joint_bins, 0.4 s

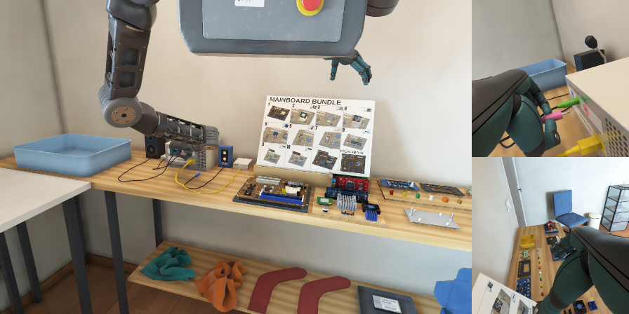R joints -46 143 34 140 -81 101 51, 322 -336 1234, 39 -46 -80, -72 -69 5, 96, tips 15 -12 123, 21 106 124, 4 106 125, -13 107 122. L joints 23 25 -64 78 -30 -91 137, 528 260 894, 49 25 -83, -28 -87 -42, 1, tips 18 -35 106, 19 -55 108, 6 -45 63, -10 -43 56. Torso joints 559. Camera -634 98 1257, 95 -6 -30, -6 -100 2

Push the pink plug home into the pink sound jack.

128 128 128 128 128 128 128 255 128 128 128 128 128 128 128 128 128 128 128 128 136 117 130 110 129 133 124 0 128 128 128 128 128 128 128 128 128 128 128 128 128
